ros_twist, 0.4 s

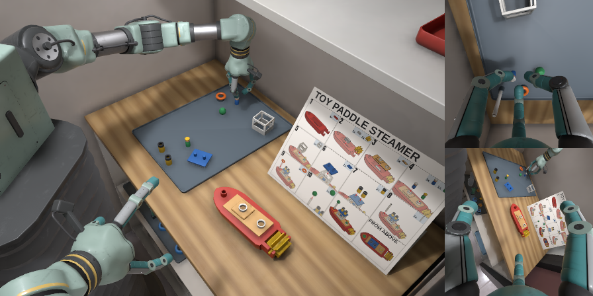R 368 -35 327, 7 84 -53, 96 8 26, 142, tips 0 -82 147, 71 41 147, -71 41 147. L 403 656 88, 0 -1 -100, -15 -99 1, 22, tips 0 19 147, 17 -10 146, -17 -9 146. Base. Camera 597 -318 881, -17 65 -74, 97 24 -1

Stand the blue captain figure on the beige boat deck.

right_twist: {linear: {x: 0.000, y: 0.000, z: 0.000}, angular: {x: 0.00, y: 0.00, z: 0.00}}
right_gripper: {position: 0.142}
right_thumb: {thumb_x: 0.000, thumb_y: 0.000, thumb_z: 0.000}
right_index: {index_x: 0.000, index_y: 0.000, index_z: 0.000}
right_middle: {middle_x: 0.000, middle_y: 0.000, middle_z: 0.000}
left_twist: {linear: {x: -0.010, y: 0.046, z: -0.035}, angular: {x: 0.00, y: -0.01, z: 0.14}}
left_gripper: {position: 0.023}
left_thumb: {thumb_x: 0.000, thumb_y: 0.000, thumb_z: 0.000}
left_index: {index_x: 0.000, index_y: 0.000, index_z: 0.000}
left_middle: {middle_x: 0.000, middle_y: 0.000, middle_z: 0.000}
cmd_vel: {linear: {x: 0.000, y: 0.000}, angular: {z: 0.000}}
